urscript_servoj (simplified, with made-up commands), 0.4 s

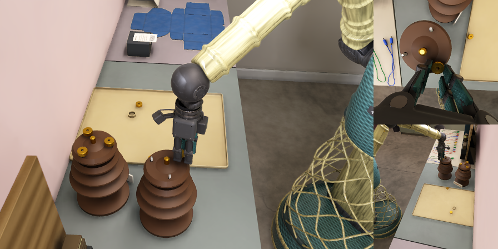R joints 140 -9 1 82 7 -58 47, 854 -115 1065, 1 -1 -100, -70 -72 0, 28. Torso joints 601. Base. Camera 1189 420 1765, -39 -62 -69, -87 49 5
servoj([2.4458, -0.1593, 0.0176, 1.4289, 0.1211, -1.0085, 0.8248])
rq_move(192)
set_torso([0.601])
set_base([0.000, 0.000, 0.0000])

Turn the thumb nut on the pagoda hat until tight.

servoj([2.4330, 0.0206, 0.2122, 1.4436, -0.1859, -1.0116, 0.0489])
rq_move(161)
set_base([0.000, 0.000, -0.0002])
